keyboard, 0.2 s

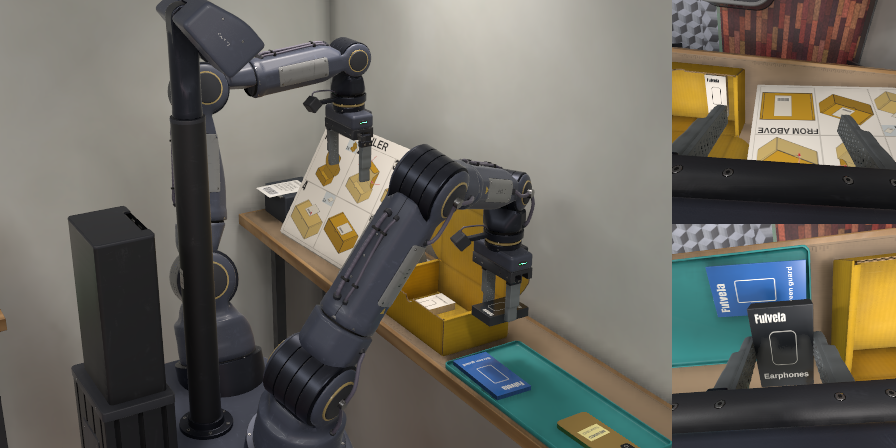R 287 820 1610, 0 100 -1, -48 1 88, 54. L 22 662 1923, 0 100 0, -50 0 87, 110. Base. Camera 939, 0 38 93, 100 1 0

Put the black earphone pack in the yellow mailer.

R> a20 f2 w41 x10
